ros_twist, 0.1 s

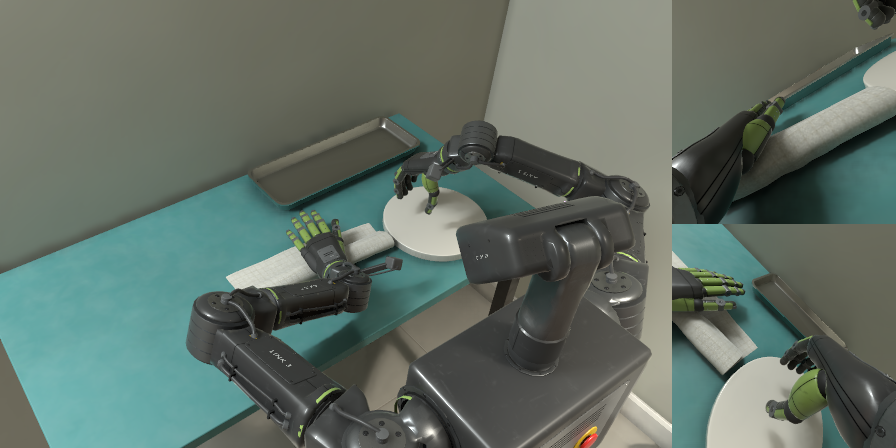R 512 -257 89, 1 1 -100, 98 20 1, 56, tips 15 11 125, 21 82 125, 4 82 125, -13 82 121, -27 85 109. L 560 -66 -20, 48 -24 -84, -86 8 -51, 29, tips 56 -104 74, 27 -144 97, 5 -153 102, -18 -145 97, -40 -123 86. Base. Camera -240 507 974, 59 -44 -67, -57 -82 3

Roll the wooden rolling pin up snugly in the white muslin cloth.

right_twist: {linear: {x: 0.000, y: 0.000, z: 0.000}, angular: {x: 0.00, y: 0.00, z: 0.00}}
right_gripper: {position: 0.055}
right_thumb: {thumb_x: 0.000, thumb_y: 0.000, thumb_z: 0.000}
right_index: {index_x: 0.000, index_y: 0.000, index_z: 0.000}
right_middle: {middle_x: 0.000, middle_y: 0.000, middle_z: 0.000}
right_ring: {ring_x: 0.000, ring_y: 0.000, ring_z: 0.000}
right_little: {little_x: 0.000, little_y: 0.000, little_z: 0.000}
left_twist: {linear: {x: 0.108, y: -0.002, z: 0.002}, angular: {x: 0.04, y: -0.01, z: 0.00}}
left_gripper: {position: 0.030}
left_thumb: {thumb_x: 0.000, thumb_y: 0.000, thumb_z: 0.000}
left_index: {index_x: 0.000, index_y: 0.000, index_z: 0.000}
left_middle: {middle_x: 0.000, middle_y: 0.000, middle_z: 0.000}
left_ring: {ring_x: 0.000, ring_y: 0.000, ring_z: 0.000}
left_little: {little_x: 0.000, little_y: 0.000, little_z: 0.000}
cmd_vel: {linear: {x: 0.000, y: 0.000}, angular: {z: 0.00}}
